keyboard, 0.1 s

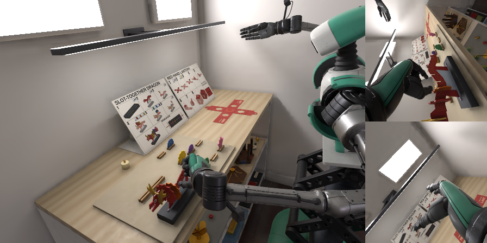R 313 88 1170, -99 14 -8, -8 2 100, 96, tips 15 -12 123, 21 106 124, 4 106 125, -13 107 122, -28 104 102. L -35 439 515, -65 62 45, -45 17 -88, 11, tips 15 -28 124, 15 -65 125, 7 -43 70, -10 -42 62, -22 -39 56. Base. Camera 580, -4 43 90, 100 10 0

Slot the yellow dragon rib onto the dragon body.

L> w14 q4 middle 0 0 1 ring 1 0 1
